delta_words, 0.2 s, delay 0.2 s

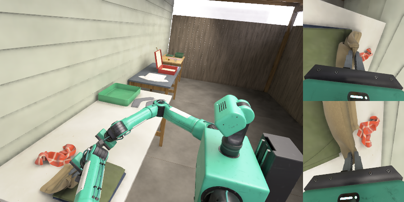R -254 688 836, -63 76 17, -73 -65 20, 7. L -309 690 635, -63 76 18, -73 -65 21, 8. Base. Camera 845, 4 40 92, 100 -10 0

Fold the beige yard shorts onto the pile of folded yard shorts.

R right 2 down 1 near 1 tipaway 0 close 2 L right 2 down 2 near 1 tipaway 0 open 1 B500500500
